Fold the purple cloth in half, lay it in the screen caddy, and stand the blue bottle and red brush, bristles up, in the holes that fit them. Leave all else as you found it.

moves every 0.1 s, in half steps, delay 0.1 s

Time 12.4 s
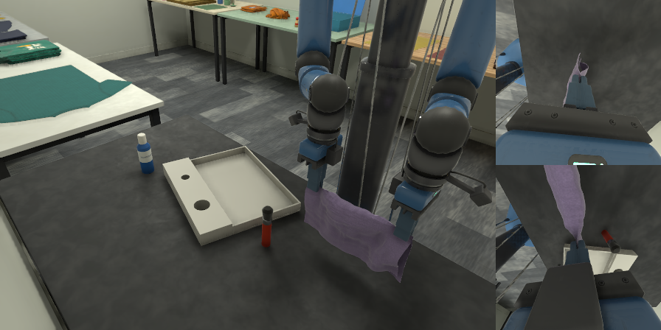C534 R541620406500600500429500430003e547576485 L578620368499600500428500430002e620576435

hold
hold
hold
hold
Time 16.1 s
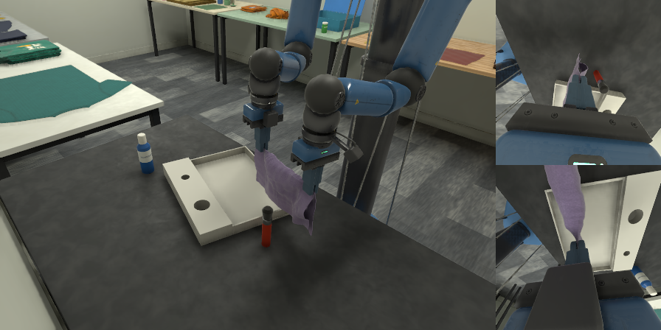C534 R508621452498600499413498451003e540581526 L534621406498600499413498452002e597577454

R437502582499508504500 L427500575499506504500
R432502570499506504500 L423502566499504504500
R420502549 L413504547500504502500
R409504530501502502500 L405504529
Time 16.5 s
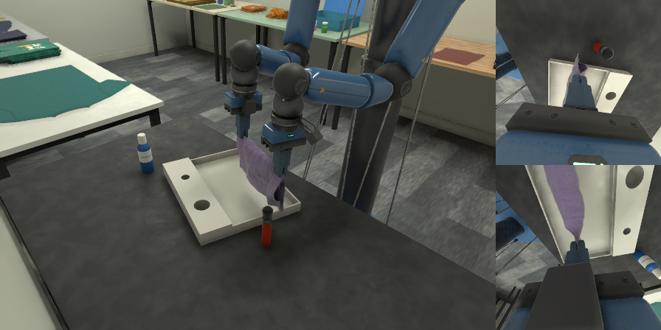C534 R494621469496600498411495456003e539582534 L517621422496600498411495455002e588574457

R399504517 L397504517500502502500
R401508511500500502500 L399508509499500504500
R420522508497500505500 L421522506498500508500
R449538506495500511500 L449538506495500511500
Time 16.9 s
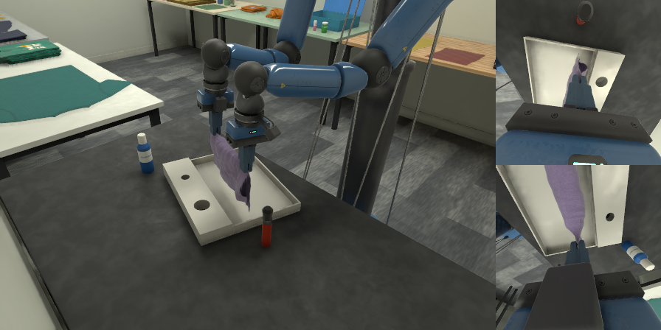C534 R472623473495600497410494456003e530580530 L495623425495600498410494456002e572563455

R489552512492500517500 L489552510492500517500
R525562516491500520500 L523560516489500520500
R550560522491500522500 L550562522489500522500
R561554529489500522500 L561556527489500522500
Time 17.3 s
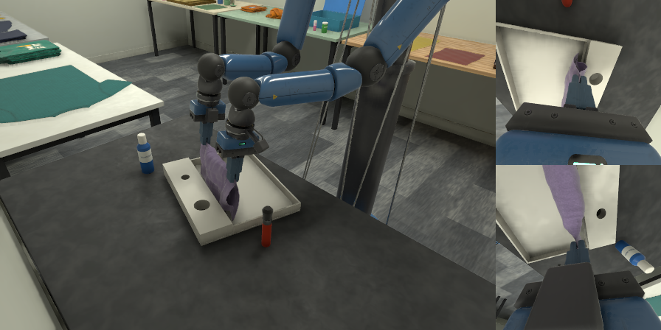C534 R471635476483598492412481457003e540584539 L494635428483598492412481457002e583571461

R562556531489500522500 L565556530491500522500
R560558531489500520500 L562558531491500519500
R557560528492500517500 L557560530492500517500
R554558525492500515500 L551558527492500515500
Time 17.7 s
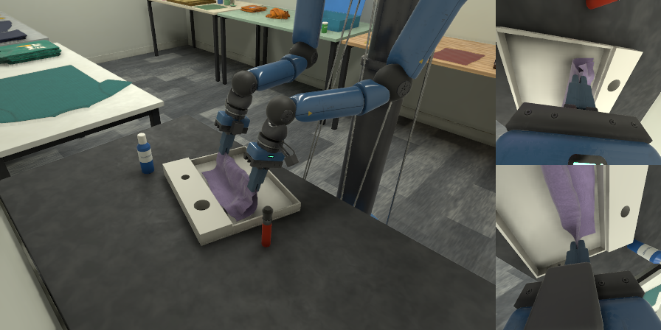C534 R485648482468593485416464459003e554585555 L508648435468594485416465459002e604582469

R546552523493500511500 L544552521493500513500
R539542519494500509500 L537542517496500509500
R526530512497500505500 L528530513496500507500
R517518508499500504500 L517518508
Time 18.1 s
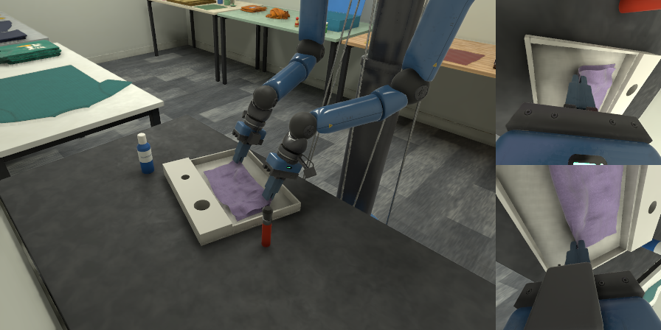C534 R495658487460590481419456461003e559584564 L518658439460590481420456460002e616584473

R507508504 L507508504
hold
hold
L500500500
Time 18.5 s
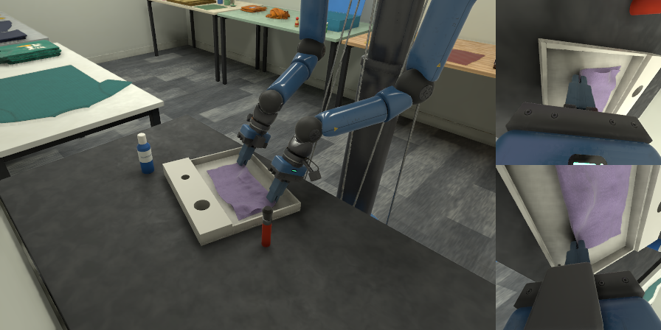C534 R496660488459589481420455461003e559584564 L519660440459589480420455461002e617585473

hold
hold
R500500500500500500519 L500500500500500500520
hold
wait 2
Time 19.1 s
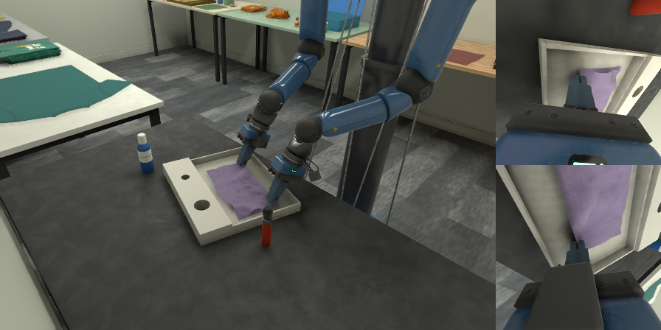C534 R496660488459589481420455461005e559584564 L519660440459589480420455461002e616585473

hold
hold
hold
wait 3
R503488503 L503490503
